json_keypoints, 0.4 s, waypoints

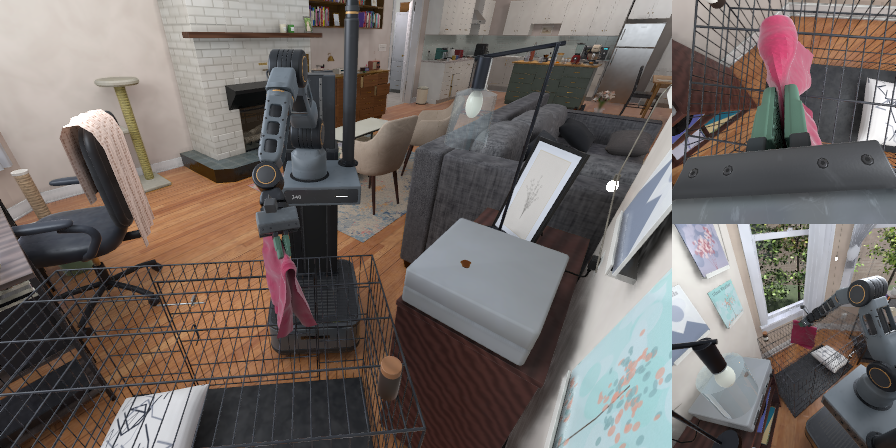R 637 -49 245, 66 20 -73, 29 -96 0, 6. Camera 1230 41 690, -85 5 -53, 5 100 1
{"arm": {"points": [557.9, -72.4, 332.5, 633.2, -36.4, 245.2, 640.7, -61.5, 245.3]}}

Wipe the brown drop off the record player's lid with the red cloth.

{"arm": {"points": [556.1, 5.4, 408.9, 625.1, 52.5, 321.8, 635.9, 29.3, 321.6]}}
